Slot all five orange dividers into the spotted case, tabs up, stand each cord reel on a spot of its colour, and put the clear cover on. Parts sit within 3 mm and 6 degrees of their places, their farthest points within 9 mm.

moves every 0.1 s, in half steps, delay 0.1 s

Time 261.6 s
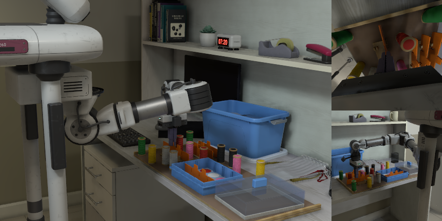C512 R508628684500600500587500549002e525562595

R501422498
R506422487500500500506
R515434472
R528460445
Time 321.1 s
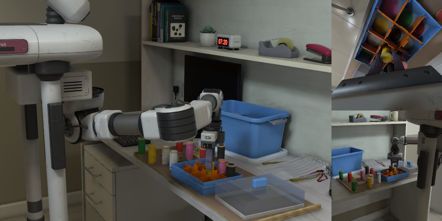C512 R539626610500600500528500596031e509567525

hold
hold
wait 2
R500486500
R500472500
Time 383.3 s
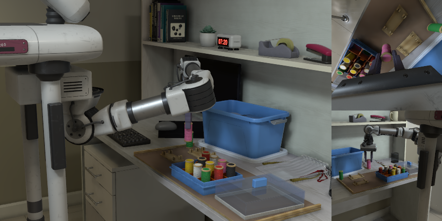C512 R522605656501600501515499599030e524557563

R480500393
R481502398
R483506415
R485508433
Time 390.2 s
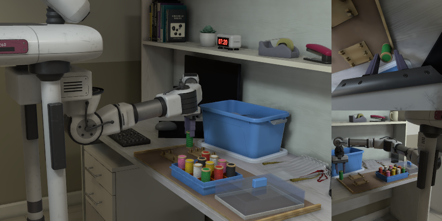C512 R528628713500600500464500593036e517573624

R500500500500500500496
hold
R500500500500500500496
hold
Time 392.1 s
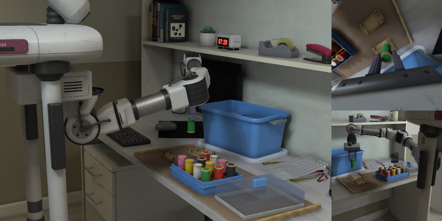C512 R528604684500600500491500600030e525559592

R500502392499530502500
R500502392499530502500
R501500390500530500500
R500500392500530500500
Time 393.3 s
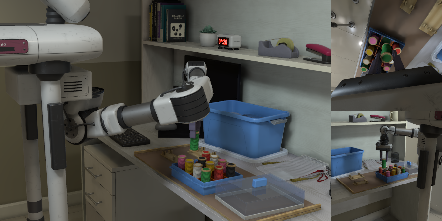C512 R527607632500600500540500592030e518559543

R500500500
hold
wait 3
R500514500
R500528500
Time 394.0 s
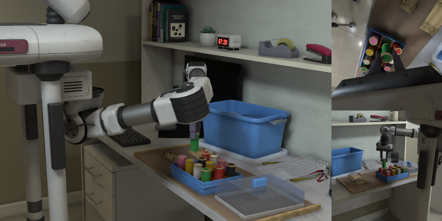C512 R527607632500600500540500592030e518559543

R500546500
R501556498
R500560500
R500556500
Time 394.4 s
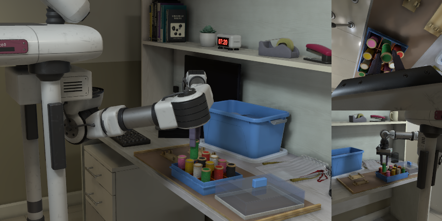C512 R527617632500600500540500592030e519564542

R500542500
R500528500
R500518500
R500514500500500500511
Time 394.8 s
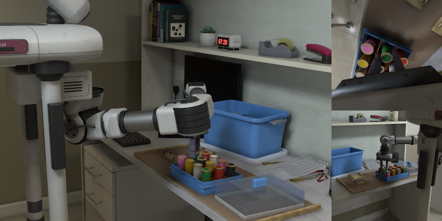C512 R527625632500600500540500592030e519568542

hold
hold
hold
hold
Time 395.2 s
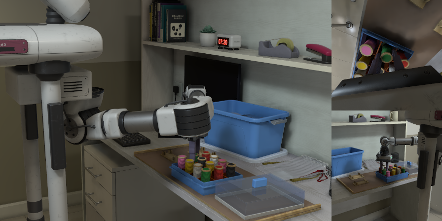C512 R527627632500600500540500592036e519568542

hold
hold
hold
R500486500
R501470498500500500496
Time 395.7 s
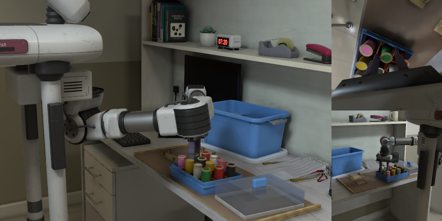C512 R527626632500600500540500592041e519568542

R504456495500498500500
R508452488500496500500
R523466471500488500496
R539486450500480500500
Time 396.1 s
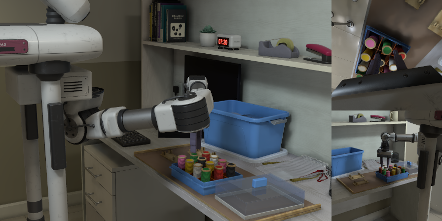C512 R530617629500600500536500593033e517564539

R555498431498472499496
R562500419498468499500
R566500412500464500500
R568500412500464500500
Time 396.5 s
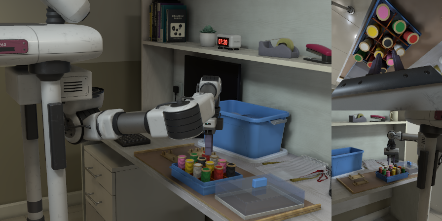C512 R542617612500600500514500599029e511568528

R568500412498464499500
R568500412498464499500
R568500412498464499497
R568500413498464499500
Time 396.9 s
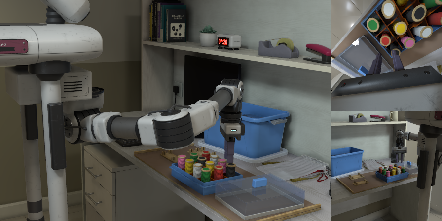C512 R557617594500600501488499599029e506571520

R565500413498464499500
R563502417498466499500
R553504430498470499500
R541506446498476499500
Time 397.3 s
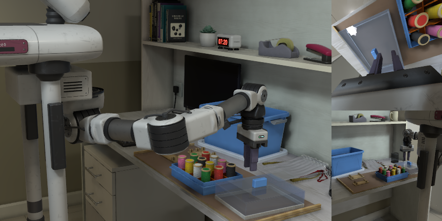C512 R570617576500600500464500593026e503573517

R526508468498486499500
R514510484500494500500
R505506494
hold
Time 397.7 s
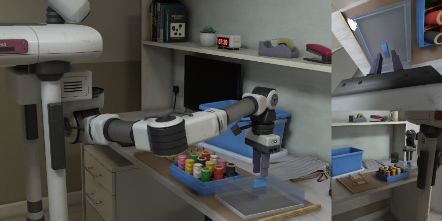C512 R573619572500600500458500591026e503574517

hold
hold
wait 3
R497512501e499514497
R496522503
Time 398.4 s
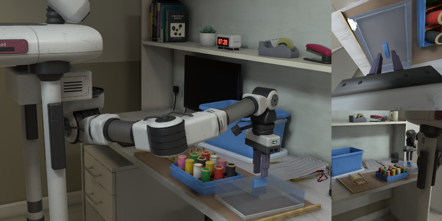C512 R573619572500600500458500591026e503575517

R497530501
R500530500500500500496
R500524500
R500516500
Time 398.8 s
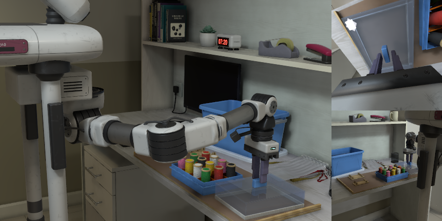C512 R573625572500600500458500591026e503578516

hold
R500502500500500500496
R500500500
R500500500500500500496
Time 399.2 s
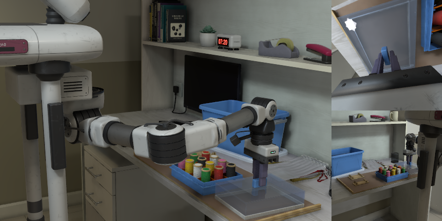C512 R573626572500600500458500591018e503578516

hold
R500500500500500500496
R500498500
R500486500
R500468500
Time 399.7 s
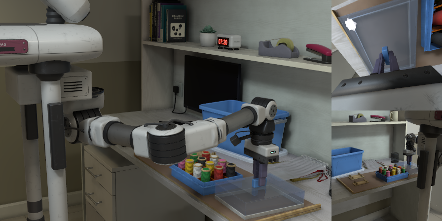C512 R573626572500600500458500591014e503578516

R500440500
R499418502
R495414506500506500500
R490422513500514500500e498444510
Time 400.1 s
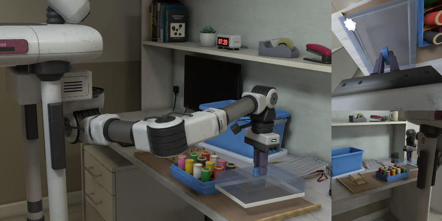C512 R573613572500600500458500591014e503570518

R480446524500524500500e492442507
R470470535500532500500e493458506
R466490539500538500500e495478502
R469498538500538500500e496486500
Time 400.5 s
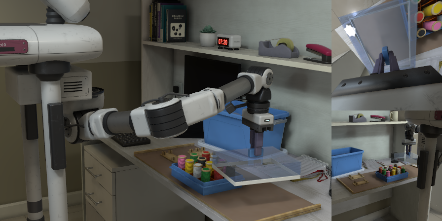C512 R568603578500600500477500597014e502561519

R469500538502538501500
R469498538502538501500
R468498540500538500500
R468498540501538498500
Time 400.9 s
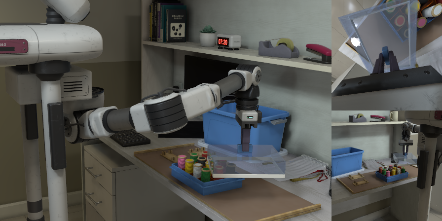C512 R561603586500600500505500600014e502558520

R467500537503538499500
R467500537502538501500
R469498538500538500500
R468498540500538500500e508496511
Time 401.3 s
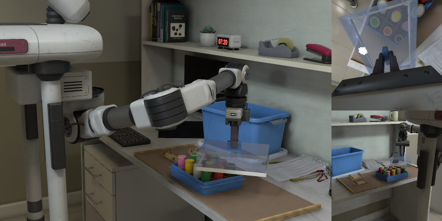C512 R554603594500600500533500594014e502555522

R467498537502538501500
R467500537502538501500
R467498537500538500500
R469498538500538500500
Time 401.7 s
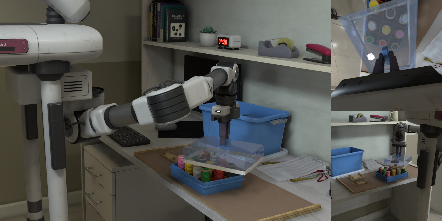C512 R547603602500600500559500581014e504553525

R469500538502536501500
R469502538502536501500
R467504537500536500500e509492518
R470504535500534500500e512498517
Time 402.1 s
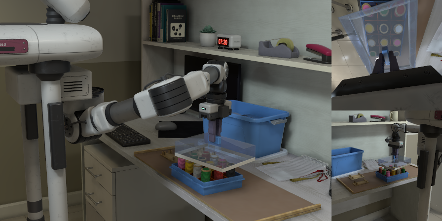C512 R540603611500600500579500562014e505550528

R479506526500524500500e512506512
R489506515502514501500e509512504
R495504506502506501500e506512501
hold
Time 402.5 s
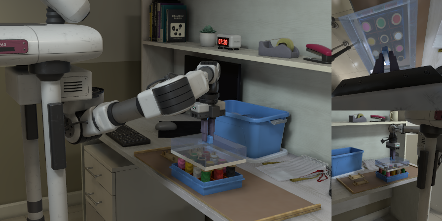C512 R536605615500600500587500549014e507552530

hold
hold
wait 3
R500514500
R500528500
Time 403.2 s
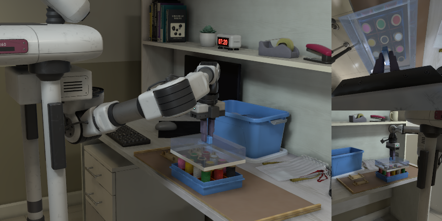C512 R536605615500600500587500549014e508552530

R500538500
R500538500
R498534499
R498526499
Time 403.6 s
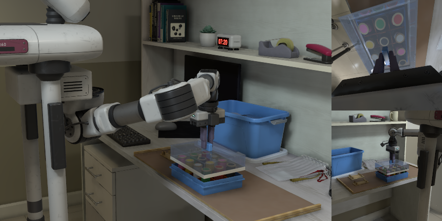C512 R536613615500600500587500549014e509556529

R500520500
R500518500
R501514498
R500510500
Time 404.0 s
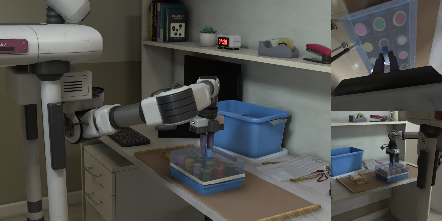C512 R536618615500600500587500549014e509557529

hold
R500506500
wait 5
R500506500501500498526
hold
hold
